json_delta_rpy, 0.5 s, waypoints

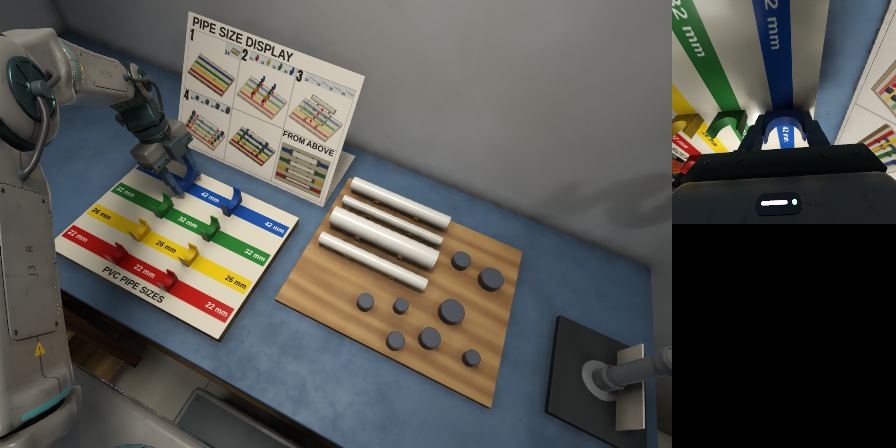R 557 314 851, 0 -30 -95, 100 1 0, 51. Base. Camera 209 -158 1493, 53 17 -83, 43 -90 9

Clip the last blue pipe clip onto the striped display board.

{"arm": {"position": {"x": -0.3, "y": -0.1, "z": -17.0}, "rotation": {"roll": 0.0, "pitch": -0.1, "yaw": 0.0}, "grip": 0.37}, "base": {"forward": -0.1, "left": 0.0, "turn_left": 0.0}}
